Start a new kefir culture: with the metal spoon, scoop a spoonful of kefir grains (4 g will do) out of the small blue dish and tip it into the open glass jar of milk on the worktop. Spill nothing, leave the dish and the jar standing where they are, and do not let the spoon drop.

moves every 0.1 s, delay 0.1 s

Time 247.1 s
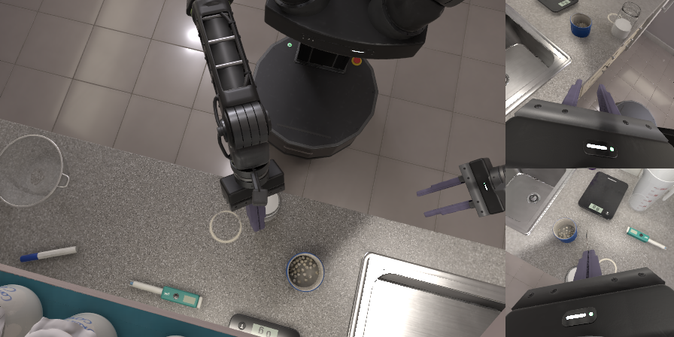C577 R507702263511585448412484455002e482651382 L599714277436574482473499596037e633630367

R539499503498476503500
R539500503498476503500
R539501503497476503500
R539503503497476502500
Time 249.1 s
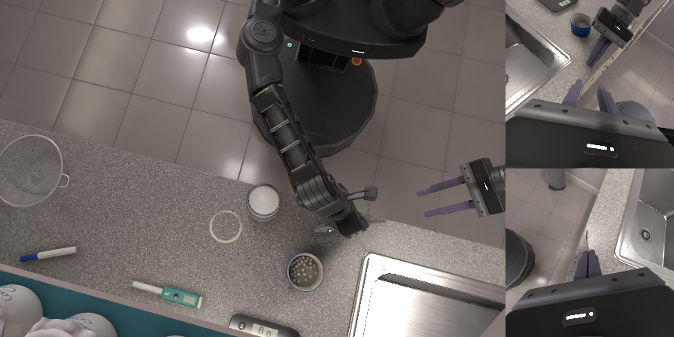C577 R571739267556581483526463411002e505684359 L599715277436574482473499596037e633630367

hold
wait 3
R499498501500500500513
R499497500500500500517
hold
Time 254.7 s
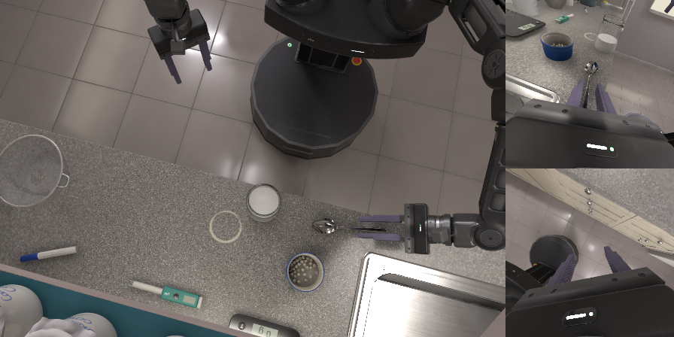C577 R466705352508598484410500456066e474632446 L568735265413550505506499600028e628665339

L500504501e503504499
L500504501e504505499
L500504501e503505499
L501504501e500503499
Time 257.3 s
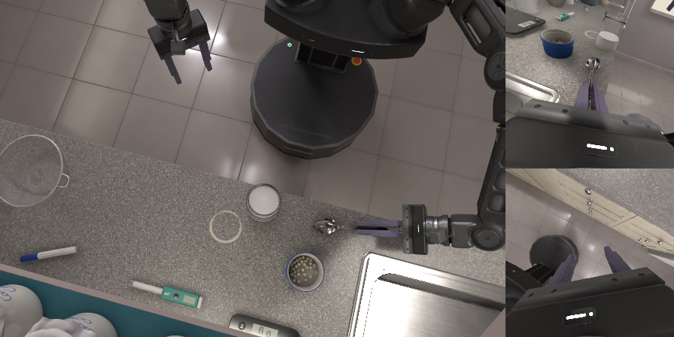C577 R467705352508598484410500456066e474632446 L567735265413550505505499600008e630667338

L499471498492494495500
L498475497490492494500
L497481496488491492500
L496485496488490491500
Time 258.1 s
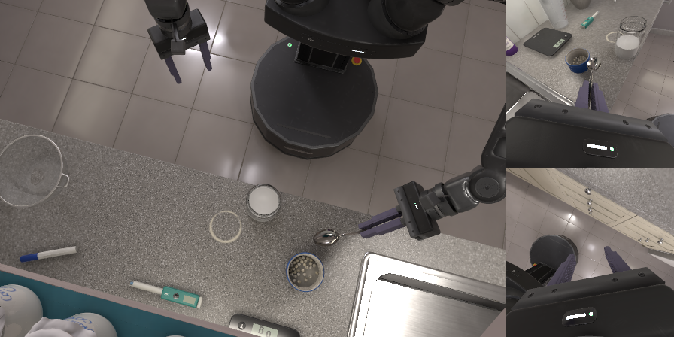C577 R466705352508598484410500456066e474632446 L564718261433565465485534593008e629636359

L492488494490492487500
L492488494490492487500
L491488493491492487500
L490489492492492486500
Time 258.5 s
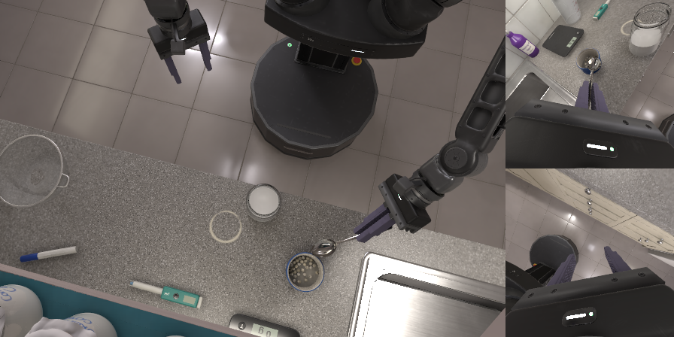C577 R466705352508598484410500456066e474632446 L561713259449570450483549585008e623631364

L489489491492493485500
L488489490493494484500
L488488489494494484500
L488489488494494484500e439512513
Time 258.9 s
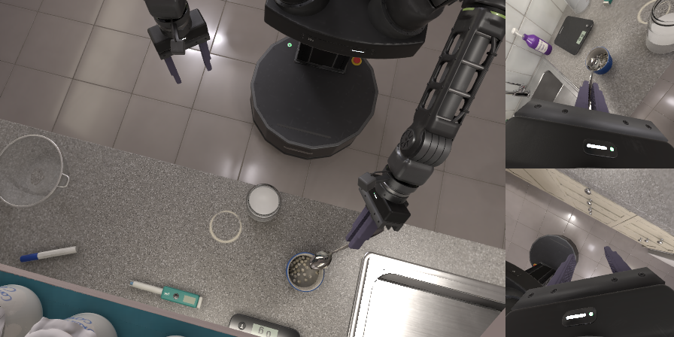C577 R466705352508598484410500456066e474632446 L555709254471573438487562578008e604628370

L489492489495494485500
L491498492497496489500
L495505495498498493500
L500506498499499496500
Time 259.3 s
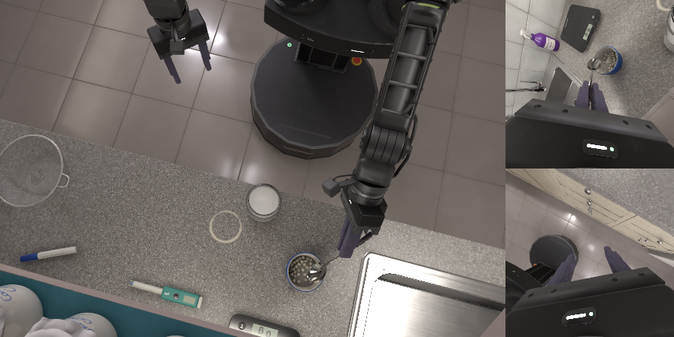C577 R466705352508598484410500456066e474632446 L550707249491573432495568573008e580635374

L501502500
hold
hold
hold
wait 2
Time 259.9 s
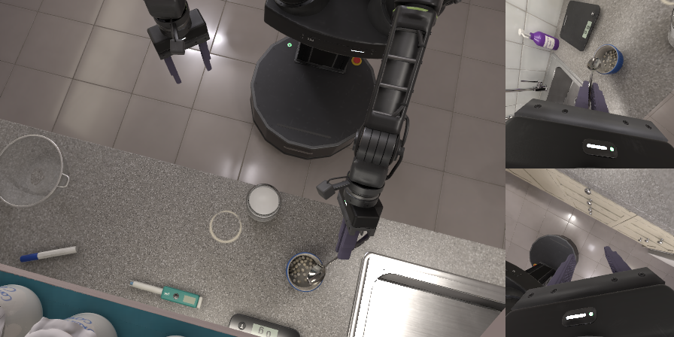C577 R466705352508598484410500456066e474632446 L550708249492573432496568573008e579636374

L503499500
hold
hold
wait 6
L501506501
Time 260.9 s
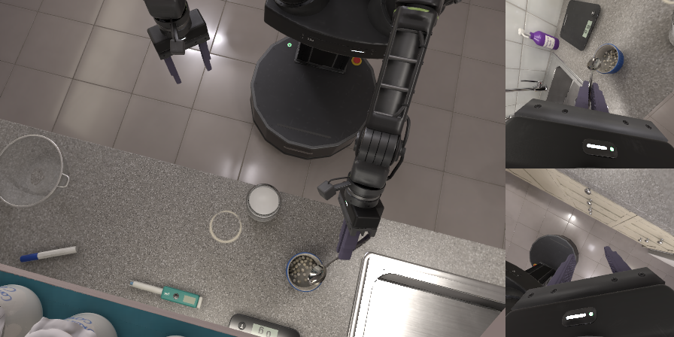C577 R466705352508598484410500456066e474632446 L551708249492573432496568573008e579636374

L501513501
L501517500
L500518500499499501500
L500517501
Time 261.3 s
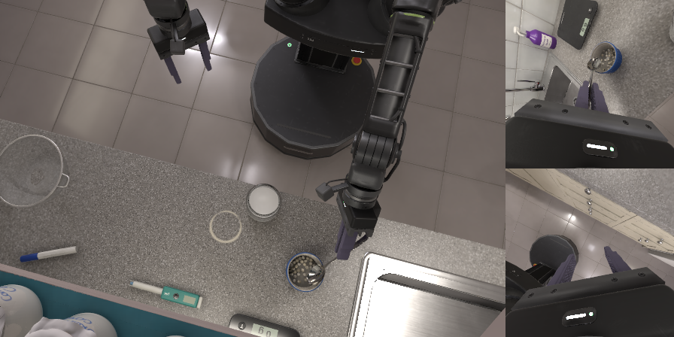C577 R466705352508598484410500456066e474632446 L551713249492573432496568573008e578637373

L500515501
L500512501
L499509502
L498507502
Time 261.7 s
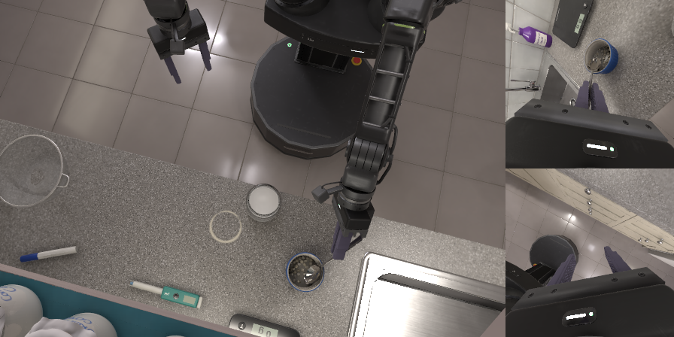C577 R466705352508598484410500456066e474632446 L550720249492572431495569572008e576639371

L498506502500501500500
L500505500500506499500
L503502497500512500500
L503500495500515501500
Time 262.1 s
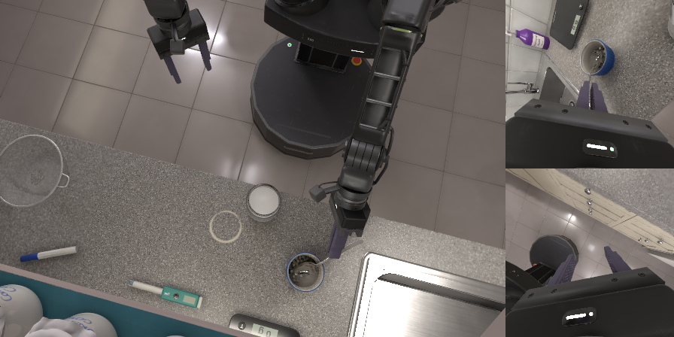C577 R466705352508598484410500456066e474632446 L549723249490572431498569572002e577640370

L503499495499516501500
L501499496499516501500
L501499496500515501500
L502499496500516501500
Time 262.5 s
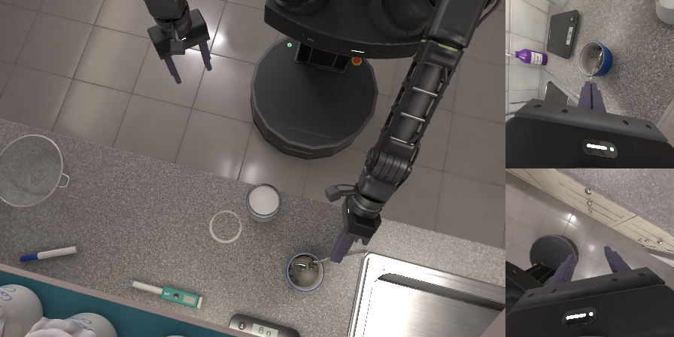C577 R466705352508598484410500456066e474632446 L549724246474571435514570570002e595637361

L502500497500516501500
L502500497500516502500
L501500497500516502500
L501500497500516502500
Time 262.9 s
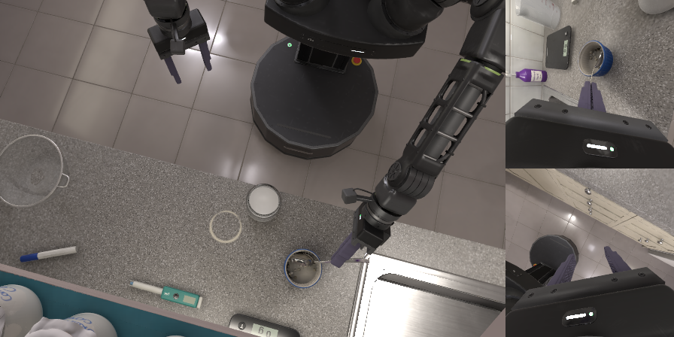C577 R466705352508598484410500456066e474632446 L550724244457570443531571564002e616643351

L501500497500516501500e521520485
L501500497500516501500
L500499498500513501500
L499497502502503497500
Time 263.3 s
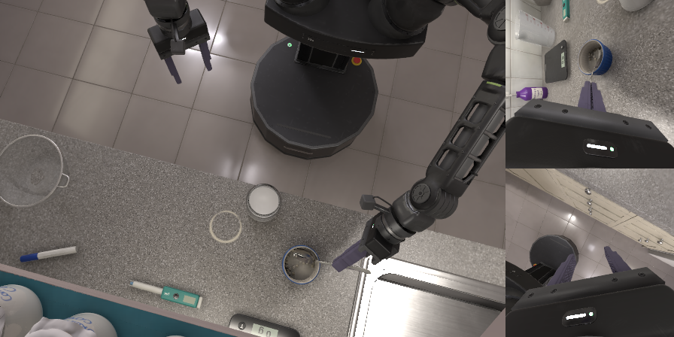C577 R466705352508598484410500456066e474632446 L550724242445570454543571556002e622649346

L496494508504493492500
L493491510504487489500
L492491510505486489500
L491490508506486489500
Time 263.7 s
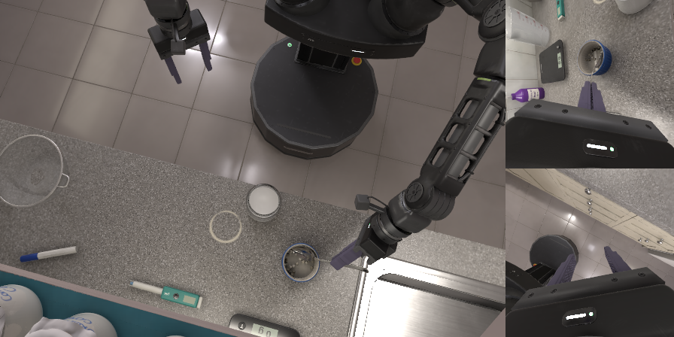C577 R466705352508598484410500456066e474632446 L548722245457577454545563564002e610644350

L491491505506486489500
L491491504506485491500
L492493504505485494500
L498497503505488501500
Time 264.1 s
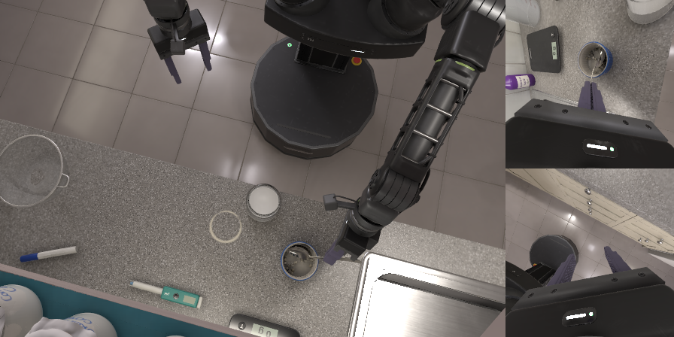C577 R466705352508598484410500456066e474632446 L545719247477586455539551577002e597645353

L504502502506490509500
L508504502506491513500
L508504502505491514500
L507504502506491513500
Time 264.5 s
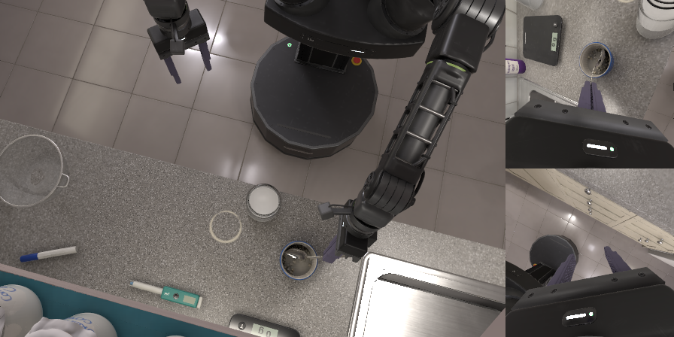C577 R466705352508598484410500456066e474632446 L546720247475588459518546587002e599646351

L506503502507492512500
L505503501508493511500
L505502502508493512500
L505502502507494512500
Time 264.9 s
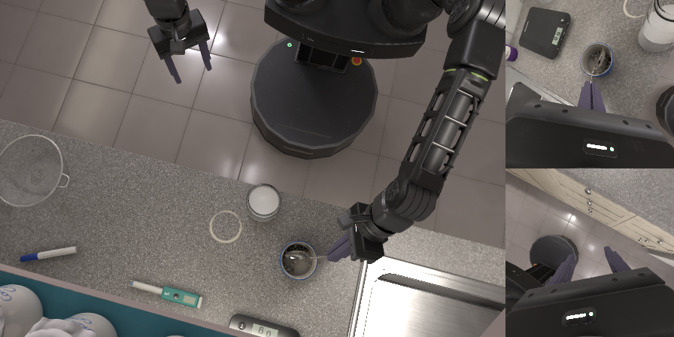C577 R466705352508598484410500456066e474632446 L547722248465586464502539592002e603647349

L505501502507495511500
L504500502508495510500
L504501502507495510500
L504504503503497512500
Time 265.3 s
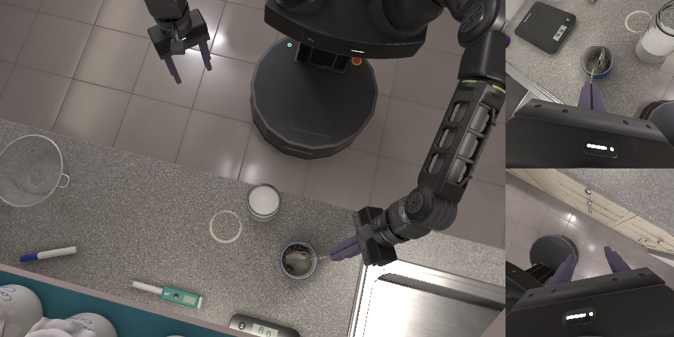C577 R466705352508598484410500456066e474632446 L549723248454583470487527595002e609649347

L505505503500499514500
L506505503499499515500
L505506503498499514500
L503505502497500514500
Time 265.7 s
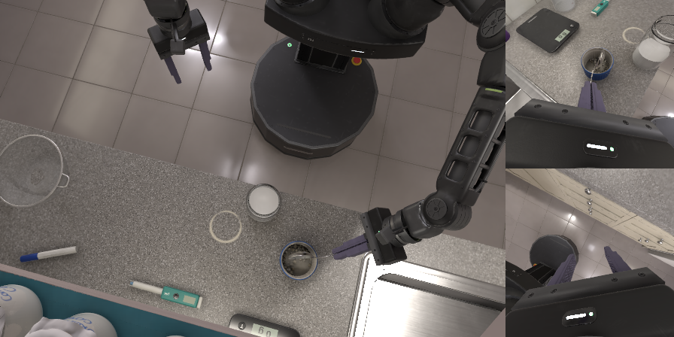C577 R466705352508598484410500456066e474632446 L551725249439573470479521595002e619650346

L502505502497500514500e524511496
L502505501496500514500
L502503501497500513500
L503500500503500511500
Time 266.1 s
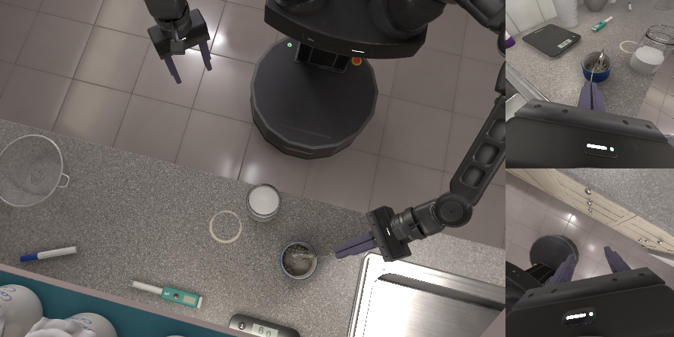C577 R466705352508598484410500456066e474632446 L552728249425557467474521594002e630654344

L503498498509500509500
L502497497511500508500
L501497497510501508500
L501497498506500505500
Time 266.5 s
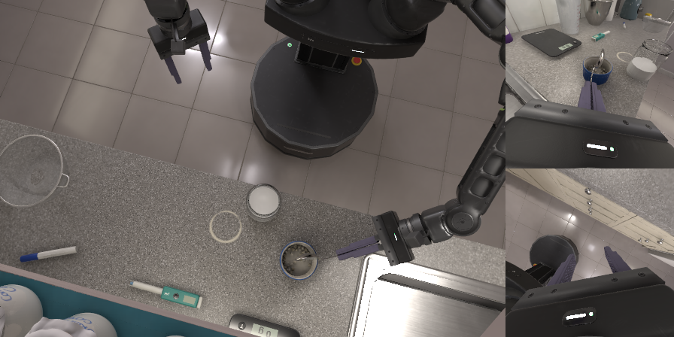C577 R466705352508598484410500456066e474632446 L553728248417548473472505596002e633663341

hold
hold
hold
hold
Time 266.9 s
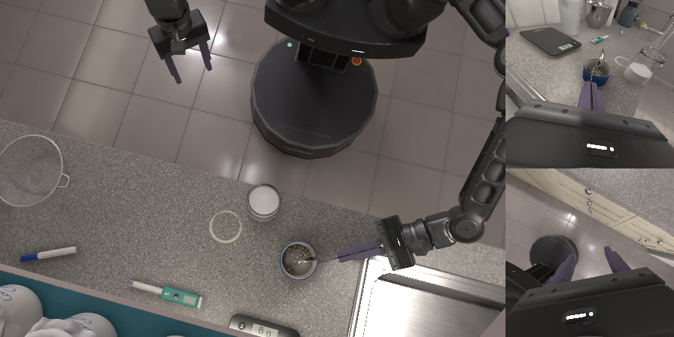C577 R466705352508598484410500456066e474632446 L553727248415547475472501596002e633663340

hold
hold
L499499501
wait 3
L502494500497502495500
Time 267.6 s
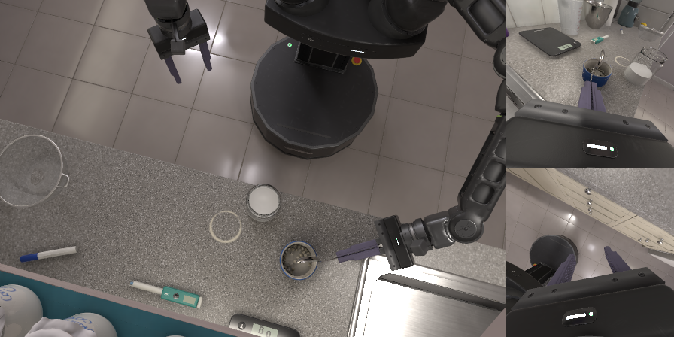C577 R466705352508598484410500456066e474632446 L552727248415547475472501596002e632663340

L503489498494505490500
L503486498491507487500
L502485497488507485500
L502483496487508485500
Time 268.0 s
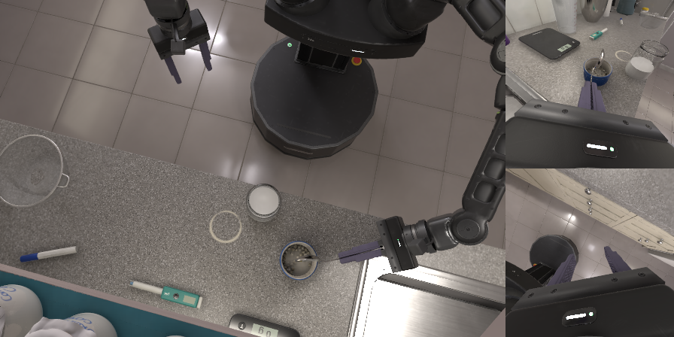C577 R466705352508598484410500456066e474632446 L553724247420555476479512597002e629660341

L501484496486510485500
L500485496485510486500
L499486497485510487500
L499487497486511487500
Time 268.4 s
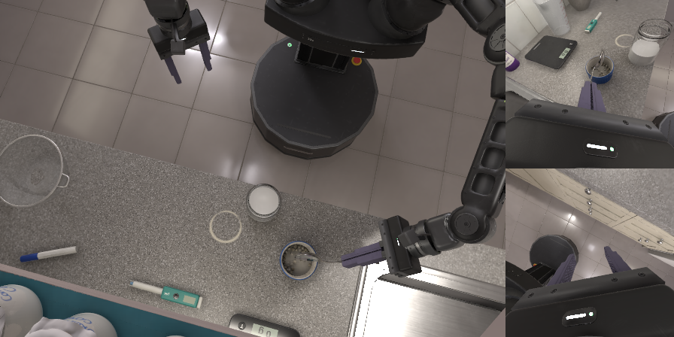C577 R466705352508598484410500456066e474632446 L553716244432568473501538592002e622654344

L498487497485512488500
L496489498485513489500
L496491498485513490500
L495492498485513490500
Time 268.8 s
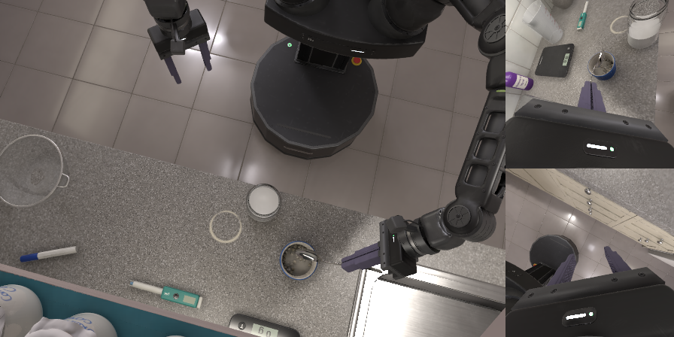C577 R466705352508598484410500456066e474632446 L552712243439573469527556579002e618652345

L495492499485513491500
L495493500487512492500
L496494501489511493500
L497495501491509495500
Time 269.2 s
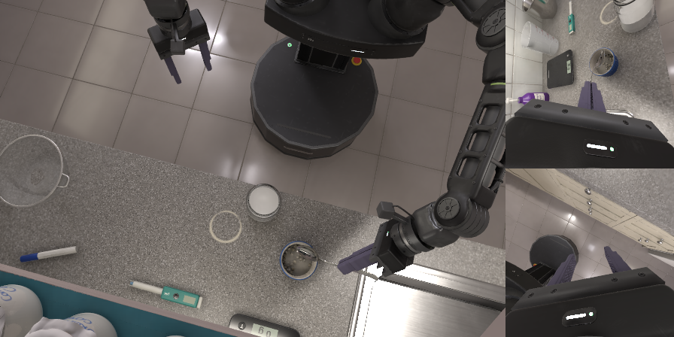C577 R466705352508598484410500456066e474632446 L550709242443574465546565561002e617650346

L497496501493507497500
hold
L501499501499501500500
hold
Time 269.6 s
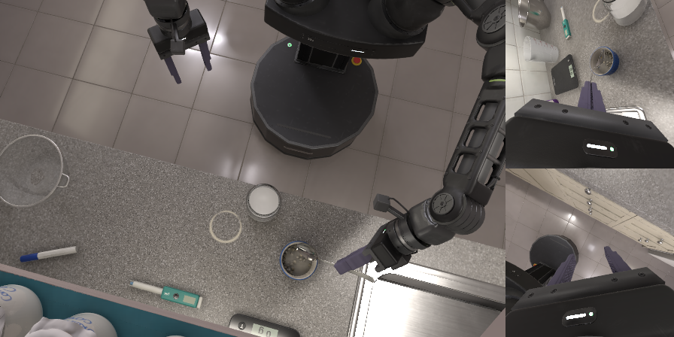C577 R466705352508598484410500456066e474632446 L548708242443574463556567548002e617649346

hold
hold
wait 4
L500504500500501500500
L499511498499502500500
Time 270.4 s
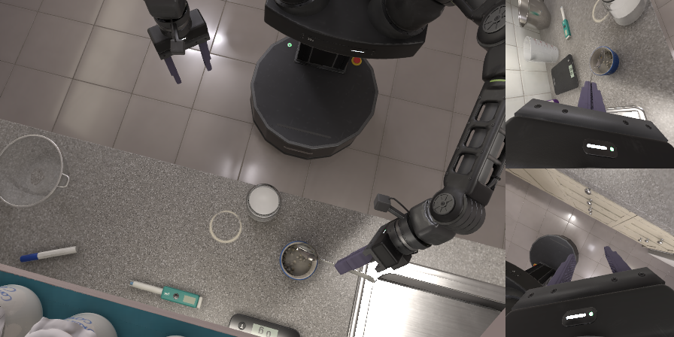C577 R466705352508598484410500456066e474632446 L548708242443574463556567548002e617649346

L498516497499503499500
L497518498499503499500
L498517500499503500500
L499516501
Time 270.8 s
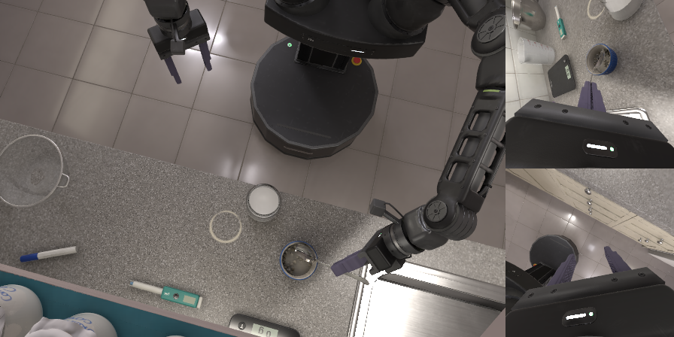C577 R466705352508598484410500456066e474632446 L547715241443574465559567545002e616654343

L501514500501501501500
L502512500502501503500
L501508500
L501506501500498501500
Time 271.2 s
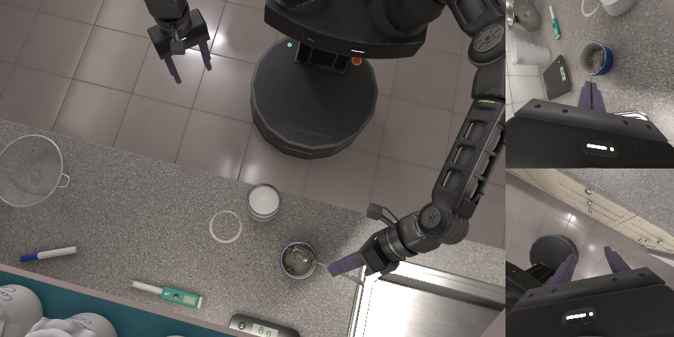C577 R466705352508598484410500456066e474632446 L547722240440573467558568545002e618658341

L500502502500493500500
L500500503500488500500
L499500504500485499500
L500501504501485499500
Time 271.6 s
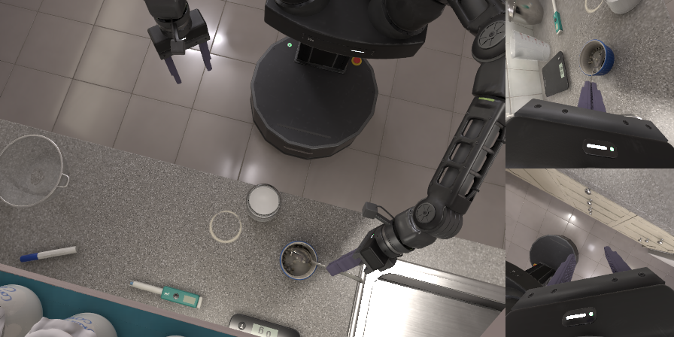C577 R466705352508598484410500456066e474632446 L547723241444573460551568552002e617652345

L500501504501485500500
L500501504500485500500
L501500503500485500500
L501500503500486500500
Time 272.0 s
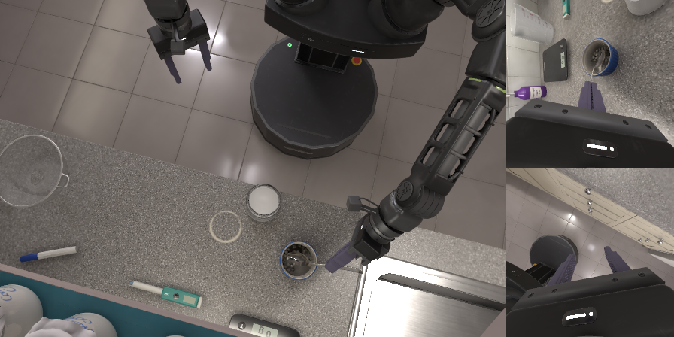C577 R466705352508598484410500456066e474632446 L546724242453572450539568562002e613646349

L501500503500486500500
L501500503501485500500
L501500502501485500500
L500499501500487499500
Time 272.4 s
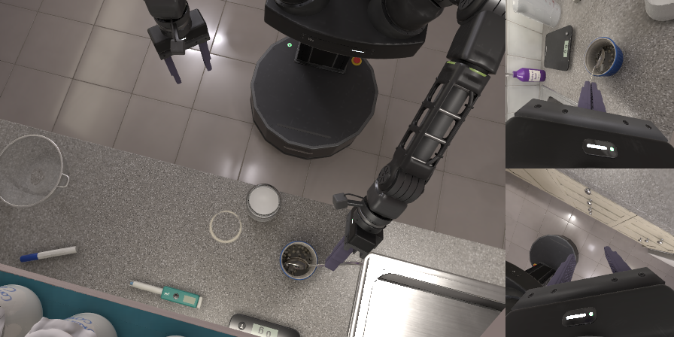C577 R466705352508598484410500456066e474632446 L546724243465573441523568569002e603641354

L499496498498496496500
L497494496498505493500e492504500
L497494495498510493500e499505496
L496494495497511493500e502505495
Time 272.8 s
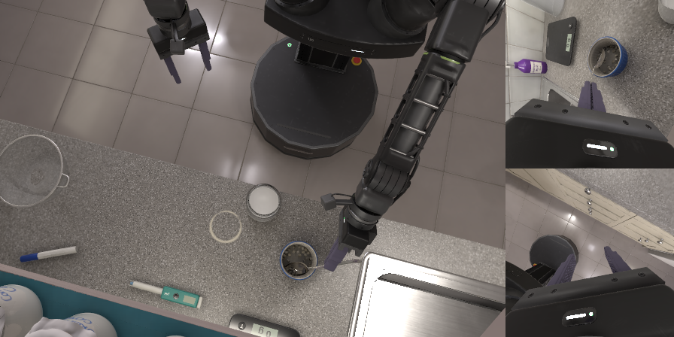C577 R466705352508598484410500456066e474632446 L546723242473573437523568570002e594641357

L495494495496511493500
L495494496496511493500
L494494497496511493500
L495495497496510494500
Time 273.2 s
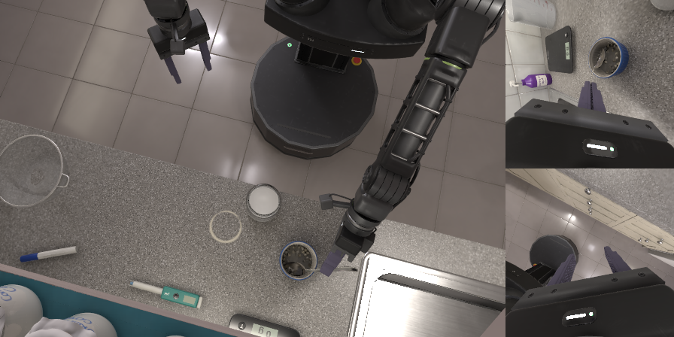C577 R466705352508598484410500456066e474632446 L543720239471574439544567560002e596644354

L498499498494510501500
L503503500492510507500
L506504501491510510500
L506503501491509510500
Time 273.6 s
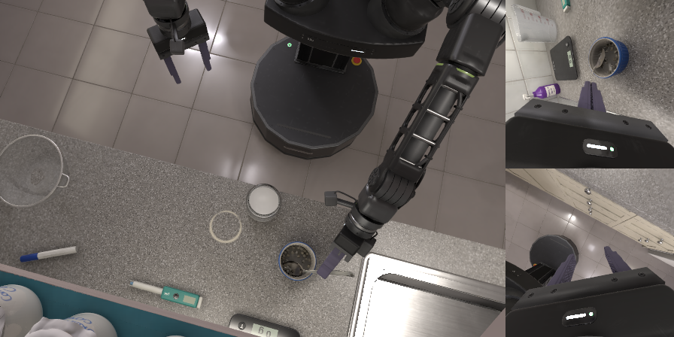C577 R466705352508598484410500456066e474632446 L542721239461568437550572547002e603643352

L506502501490509509500
L504501501490509509500
L504500501490509509500
L504499500489508509500
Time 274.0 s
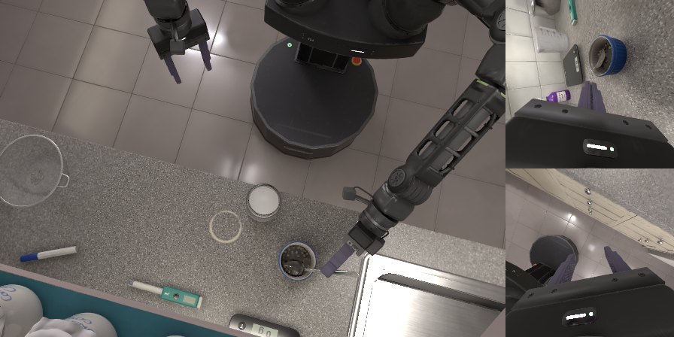C577 R466705352508598484410500456066e474632446 L544722239445552435545584530002e625651346

L504499499489507510500
L504500500490507511500
L505500500490507512500
L506500499490506512500
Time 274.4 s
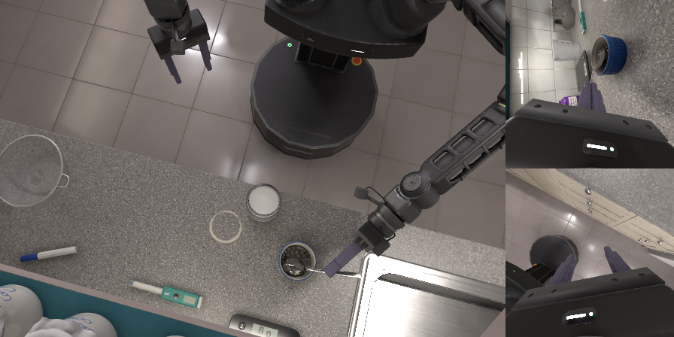C577 R466705352508598484410500456066e474632446 L545723239431534436535593511002e646672342

L506502499493504513500
L505505500497502514500
L504506500499501515500e497574513
L504505500500501515500e489571516
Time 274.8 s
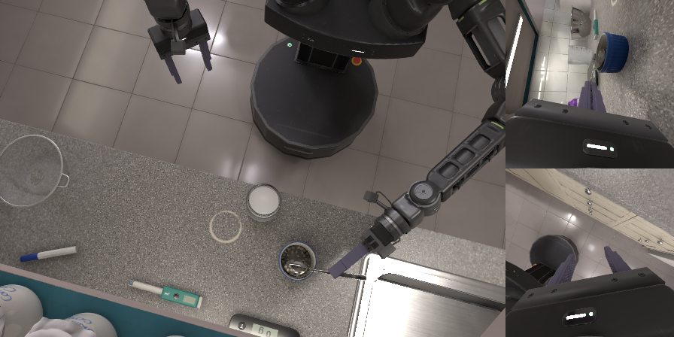C577 R467705352508598484410500456066e474632446 L547724238423514437518598500002e655704344

L505501500501500513500e487552514
L503496502501500510500e489532510
L501489505501500509500e494519507
L501485507501500509500e497514506
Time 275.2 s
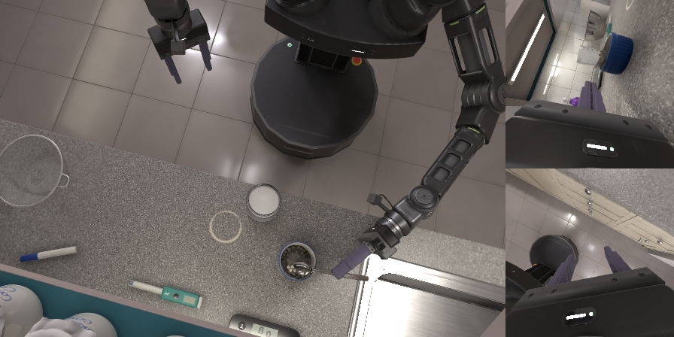C577 R467705352508598484410500456066e474632446 L549724237422499438499600501002e651727350

L501484507501500509500e497512506
L501485505501500509500e495512505
L501491503e496508503
L500497502500500502500e498504501
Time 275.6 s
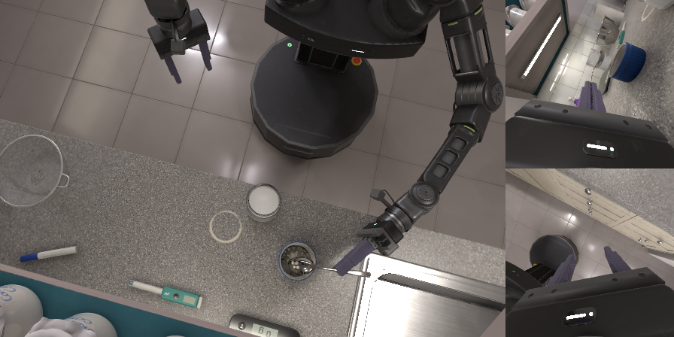C577 R466705352508598484410500456066e474632446 L550718240423490437485599503002e650732352

Le499501500
hold
hold
hold
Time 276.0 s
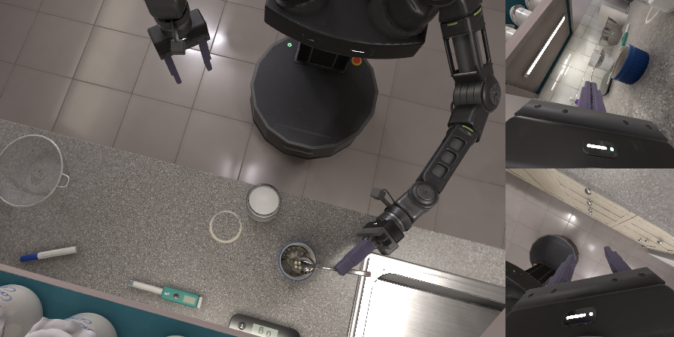C577 R466705352508598484410500456066e474632446 L550718240423489437483599503002e649733353

hold
hold
hold
hold
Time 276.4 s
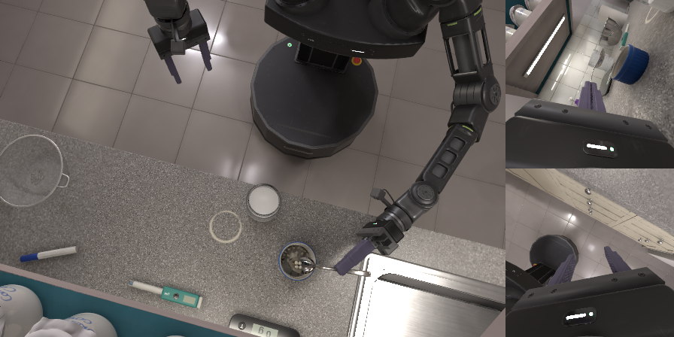C577 R466705352508598484410500456066e474632446 L550718240423489437484599503002e649733353

hold
hold
hold
hold
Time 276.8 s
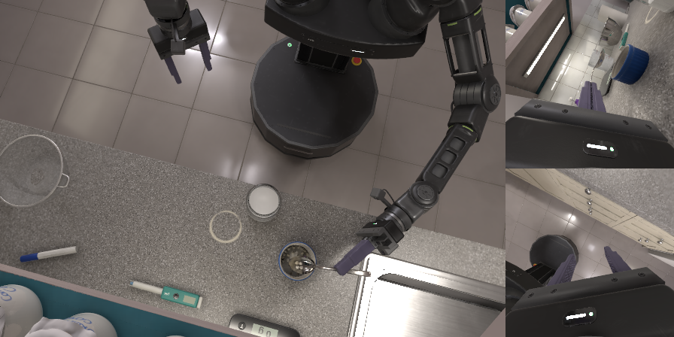C577 R466705352508598484410500456066e474632446 L550718240423489437484599503002e649733353

hold
hold
hold
hold
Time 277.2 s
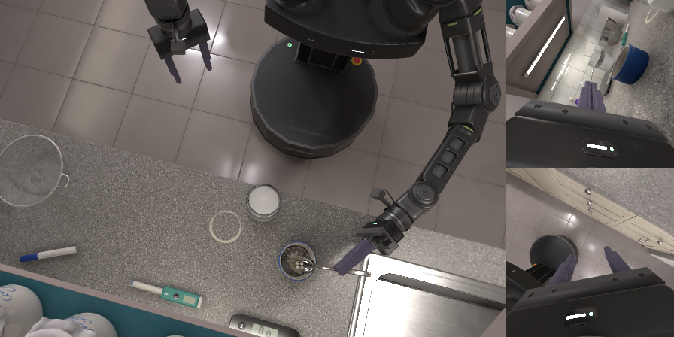C577 R466705352508598484410500456066e474632446 L550718240423489437484599503002e649733353

hold
hold
hold
hold
